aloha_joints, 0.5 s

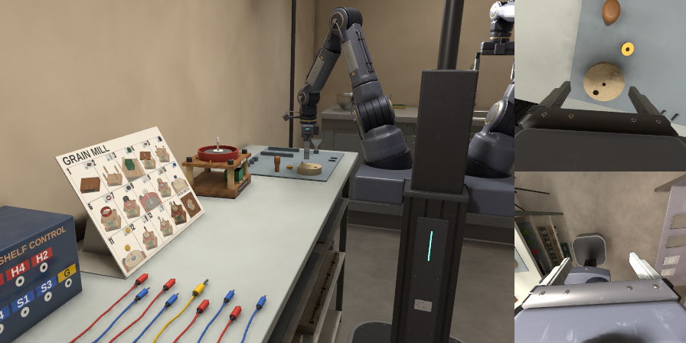R joints -7 9 16 84 -21 95 23, 403 -190 399, 0 0 -100, 0 -100 0, 110. L joints 10 15 -51 122 1 31 43, 223 468 92, -1 0 -100, 97 23 -1, 110. Torso joints 590. Base. Camera -1413 76 474, 90 33 -27, 35 -94 0
[0.181, 0.254, -0.890, 2.135, 0.026, 0.545, 0.756, 1.00, -0.128, 0.163, 0.271, 1.465, -0.366, 1.655, 0.394, 1.00, 0.590, 0.000, 0.000, 0.000]

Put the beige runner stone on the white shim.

[0.208, 0.327, -0.833, 2.152, 0.098, 0.472, 0.759, 1.00, -0.128, 0.162, 0.271, 1.466, -0.365, 1.655, 0.394, 1.00, 0.590, 0.000, 0.000, 0.000]
